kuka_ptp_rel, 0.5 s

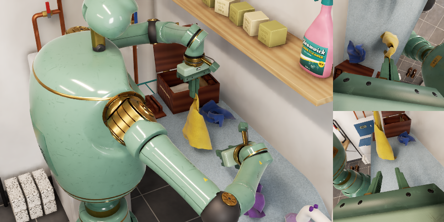R joints 46 67 -62 113 -74 55 -88, 383 -167 1016, 3 84 -54, 100 -1 5, 36. L joints 83 20 -70 113 137 -137 62, 373 43 1117, 0 -3 -100, -98 -18 0, 2. Torso joints 404. Base. Camera -268 -1173 2016, 33 75 -58, 91 -41 -1

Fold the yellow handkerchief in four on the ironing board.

R: PTP_REL {A1 -3.80, A2 -3.20, A3 2.34, A4 -3.80, A5 8.26, A6 1.06, A7 -7.89}
R: GRIP(36.7)
L: PTP_REL {A1 10.43, A2 -3.54, A3 -2.66, A4 -5.96, A5 6.35, A6 2.56, A7 -7.50}
L: GRIP(0.1)
SET_torso({t1 -1.0})
